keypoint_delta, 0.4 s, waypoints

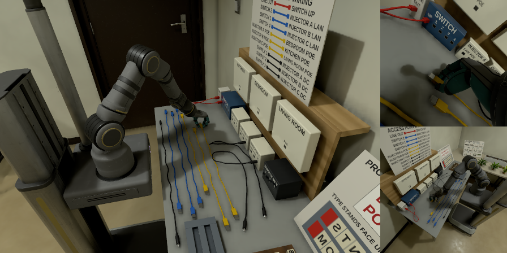R 7 692 985, -3 99 14, 98 0 19, 10, tips 13 28 104, 20 51 105, 5 51 105. Base. Camera 1455, -4 58 82, 100 7 0

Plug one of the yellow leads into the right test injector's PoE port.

R500491500510500504489500500t502517494i499492497m499492496 B500499500
